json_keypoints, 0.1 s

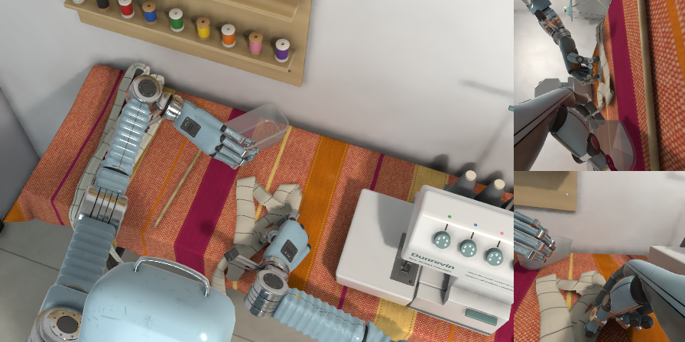R 540 -42 15, 20 50 -84, 93 -36 0, 16, tips 17 60 128, 17 115 127, 7 70 81, -10 63 70, -21 61 61. L 710 114 44, 65 -38 -66, 51 86 2, 80, tips 16 -35 130, 25 -130 127, 7 -133 127, -11 -144 122, -27 -132 106. Camera -30 -194 1330, 46 16 -87, 34 -94 1
{"right": {"points": [517.0, -102.1, 116.3, 523.7, -35.8, 14.9, 557.3, -48.8, 15.0], "thumb": [17.3, 59.6, 127.7], "index": [16.6, 114.6, 126.6], "middle": [6.8, 69.6, 80.8], "ring": [-9.6, 62.7, 70.0], "little": [-20.8, 61.0, 60.8]}, "left": {"points": [631.5, 158.9, 122.8, 735.8, 157.0, 45.0, 684.3, 70.8, 43.0], "thumb": [16.3, -34.9, 129.6], "index": [24.7, -130.3, 127.4], "middle": [6.8, -133.2, 127.3], "ring": [-11.3, -144.4, 122.0], "little": [-27.2, -131.7, 106.2]}}

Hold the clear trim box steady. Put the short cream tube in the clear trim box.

{"right": {"points": [517.1, -101.3, 111.6, 526.0, -36.7, 9.8, 553.6, -47.3, 9.8], "thumb": [15.9, 62.8, 127.7], "index": [16.5, 109.7, 126.8], "middle": [7.5, 68.6, 77.4], "ring": [-9.5, 62.6, 66.2], "little": [-19.5, 60.9, 58.2]}, "left": {"points": [632.0, 159.0, 122.9, 735.4, 155.5, 45.1, 685.7, 72.4, 43.1], "thumb": [16.3, -36.2, 129.3], "index": [24.7, -128.1, 127.4], "middle": [6.8, -131.3, 127.3], "ring": [-11.3, -143.2, 122.7], "little": [-27.2, -131.1, 106.3]}}
